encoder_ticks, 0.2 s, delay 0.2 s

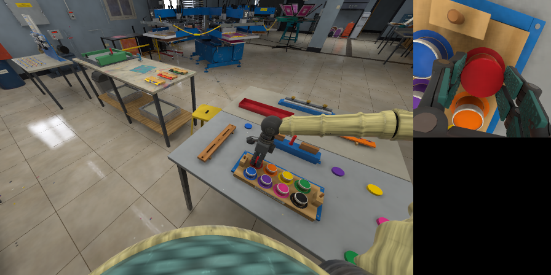R joints 118 63 47 124 90 68 7, 588 -319 65, 0 1 -100, 76 -64 0, 53. Torso joints 687. Base. Head -4 43. Camera 133 -7 680, 72 -6 -69, -8 -100 0
3389,2765,2580,3464,3074,2820,2126,53,687,0,0,2048,1997,2542

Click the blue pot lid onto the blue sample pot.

3388,2764,2579,3465,3073,2819,2128,66,687,0,0,2048,1999,2542
